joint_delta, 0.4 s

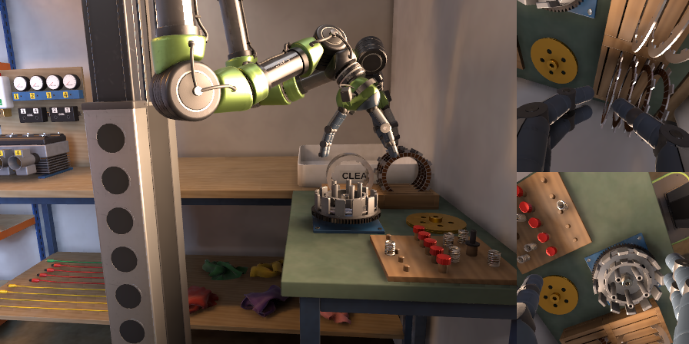R joints -40 -6 117 -38 -91 -130, 404 -52 1042, 0 -11 -99, -94 34 -4, 126, tips 0 -75 146, 12 74 147, -12 74 147. L joints -13 1 108 -35 -104 -72, 514 173 1031, 31 -13 -94, -12 98 -17, 20, tips 0 19 145, 12 -18 147, -12 -18 146. Torso joints 810. Base. Camera 296 -873 1167, -13 97 -20, 99 12 -3

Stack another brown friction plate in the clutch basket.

R499500501500499500500t500500500i500500500m500500500 L491542438436537418501t500500500i500501499m500500500
